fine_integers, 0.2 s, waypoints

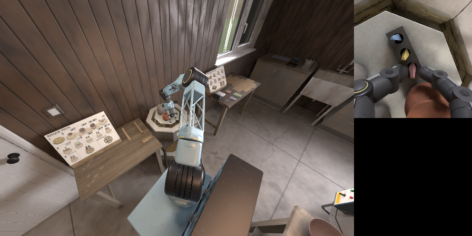R 607 -560 142, -11 -14 -98, -77 64 0, 16, tips 0 -21 176, 30 122 159, 0 19 178, -30 123 158. Base. Head -52 46. Camera -10 139 1031, 42 -55 -72, -79 -61 0
60673,-55951,14228,12636,-26976,1165,1584,0,-2056,17599,3034,12212,15939,0,1857,17849,-3034,12327,15833,0,0,0,-9127,8025

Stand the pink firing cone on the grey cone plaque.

60673,-55951,18228,12507,-27014,1172,1633,0,-2125,17590,3034,12365,15838,0,1811,17840,-3034,12477,15727,3,-1,2,-9017,8026
